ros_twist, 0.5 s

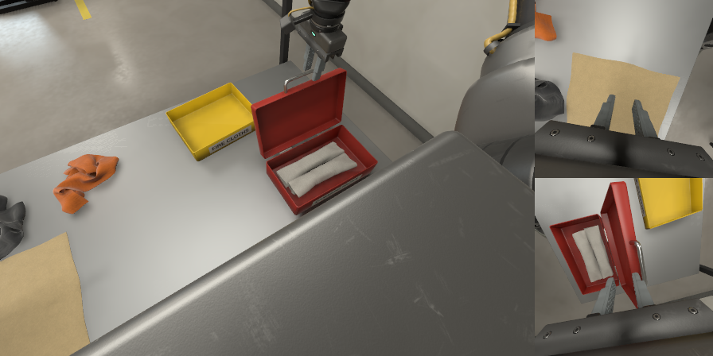R 512 -412 331, 9 -1 -100, 100 -1 9, 30. L 439 456 174, 1 -14 -99, -100 0 -1, 31. Base. Head -31 61. Camera 106 -34 741, 41 -25 -87, -52 -86 0

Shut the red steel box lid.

right_twist: {linear: {x: 0.073, y: 0.002, z: -0.014}, angular: {x: 0.01, y: 0.01, z: 0.00}}
right_gripper: {position: 0.030}
left_twist: {linear: {x: 0.000, y: 0.000, z: 0.000}, angular: {x: 0.00, y: 0.00, z: 0.00}}
left_gripper: {position: 0.031}
cmd_vel: {linear: {x: 0.000, y: 0.000}, angular: {z: 0.000}}
head: {pan: 0.00, tilt: 0.00}
